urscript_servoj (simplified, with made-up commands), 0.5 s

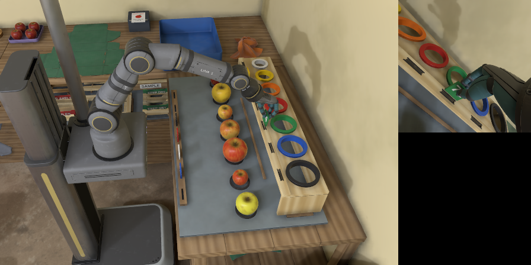R joints 6 25 5 89 -2 25 -1, 616 -4 179, 6 0 -100, 100 0 6, 0, tips 13 33 105, 18 45 106, 4 47 106. Torso joints 512. Base. Camera 279 -925 1028, 7 71 -70, 99 -10 0
servoj([0.1096, 0.4398, 0.0913, 1.5524, -0.0289, 0.4444, -0.0163])
rq_move(253)
set_thumb([0.013, 0.033, 0.105])
set_index([0.018, 0.045, 0.106])
set_middle([0.004, 0.047, 0.106])
set_torso([0.512])
set_base([0.000, 0.000, 0.0000])

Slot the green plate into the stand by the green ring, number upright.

servoj([-0.0726, 0.3993, -0.0844, 1.6758, -0.1838, 0.2873, 0.1883])
rq_move(255)
set_thumb([0.015, 0.045, 0.101])
set_index([0.017, 0.037, 0.103])
set_middle([0.004, 0.042, 0.103])
set_base([0.000, 0.000, 0.0001])
